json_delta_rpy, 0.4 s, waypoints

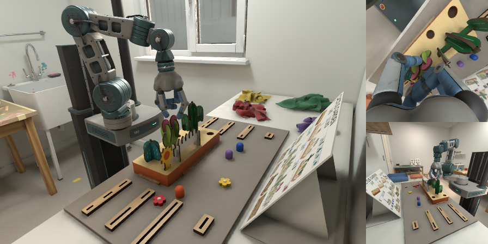R 396 -7 179, 7 -1 -100, 99 7 7, 37, tips 0 -29 157, -23 0 96, 0 27 157, 17 0 125. Base. Camera 936 -580 477, -60 70 -39, 77 63 -6

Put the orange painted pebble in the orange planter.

{"arm": {"position": {"x": 3.1, "y": -4.0, "z": 15.4}, "rotation": {"roll": 0.0, "pitch": 0.0, "yaw": 0.5}, "thumb": {"thumb_x": 0.0, "thumb_y": 0.2, "thumb_z": 0.8}, "index": {"index_x": -0.7, "index_y": 0.0, "index_z": 2.9}, "middle": {"middle_x": 0.0, "middle_y": 0.8, "middle_z": 0.2}, "ring": {"ring_x": 3.4, "ring_y": 0.0, "ring_z": -4.4}}}
